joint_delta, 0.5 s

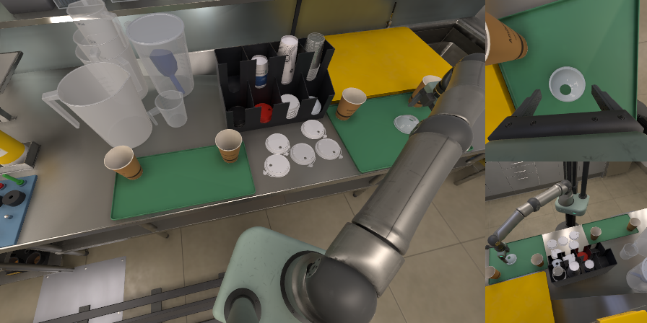R joints 21 71 -3 28 3 73 41, 751 -279 70, 13 -5 -99, -89 -45 -9, 100. Torso joints 497. Base. Head 20 60. Camera -6 173 671, 47 17 -87, 35 -94 0

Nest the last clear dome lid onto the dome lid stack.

R499519500529501451499500 B500500500
